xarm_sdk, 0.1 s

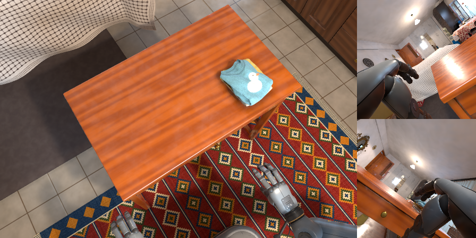R 344 -209 785, 79 -2 -62, 62 -1 79, 89, tips 17 -6 124, 28 100 125, 6 99 125, -17 99 122. L 437 244 868, 57 4 -82, -82 -6 -58, 79, tips 16 1 123, 28 -94 125, 6 -95 125, -17 -94 121. Base. Camera 348 119 1834, 31 -18 -93, -53 -85 -1
right.set_servo_cartesian([344.4, -208.9, 784.9, 128.2, 0.2, 88.6])
right.set_gripper_position(790)
right.move_thumb(16.7, -6.1, 123.9)
right.move_index(28.4, 100.0, 125.1)
right.move_middle(5.6, 99.4, 125.0)
right.move_ring(-17.3, 99.2, 121.5)
left.set_servo_cartesian([436.6, 243.7, 868.3, -144.8, 0.1, -85.8])
left.set_gripper_position(700)
left.move_thumb(16.3, 1.1, 123.5)
left.move_index(27.9, -94.3, 124.9)
left.move_middle(5.6, -94.7, 124.6)
left.move_ring(-16.8, -94.4, 121.5)
base.move(0.0, 0.0, 0.0)

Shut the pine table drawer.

finish()
